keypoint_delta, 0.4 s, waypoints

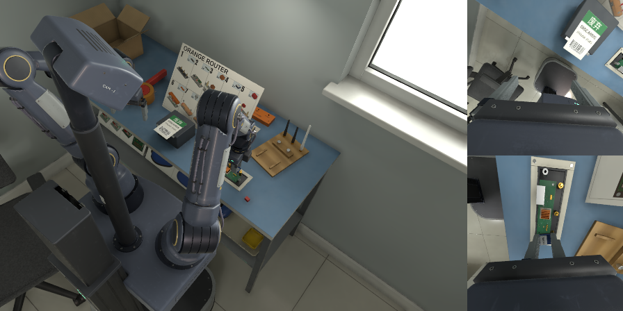R 99 1049 763, 0 100 0, 48 0 88, 22. L -302 907 876, 0 100 0, 98 0 -22, 110. Base. Camera 1119, 7 79 61, 100 -8 0

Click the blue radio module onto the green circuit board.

R494532505506500521490500478 L500500500
